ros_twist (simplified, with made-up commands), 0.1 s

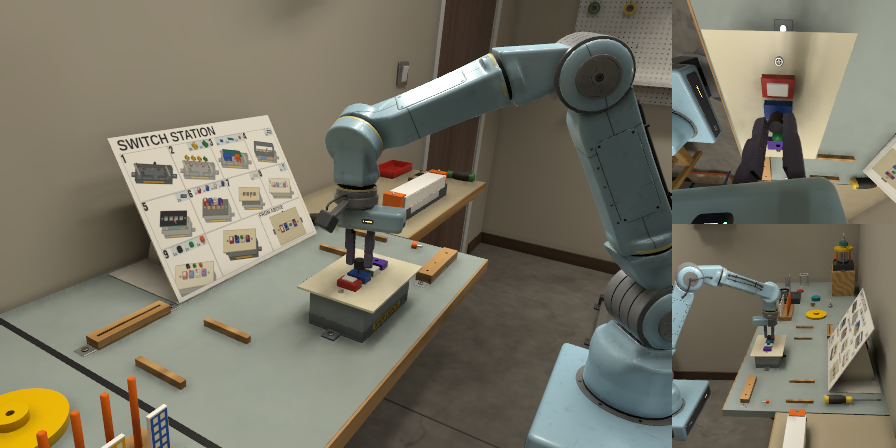R 489 249 108, -5 2 -100, 96 27 -4, 18. Camera 125 903 437, 49 -80 -34, -84 -54 5

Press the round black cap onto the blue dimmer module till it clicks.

twist: {linear: {x: 0.003, y: -0.003, z: -0.014}, angular: {x: 0.00, y: 0.00, z: 0.00}}
gripper: {position: 0.000}
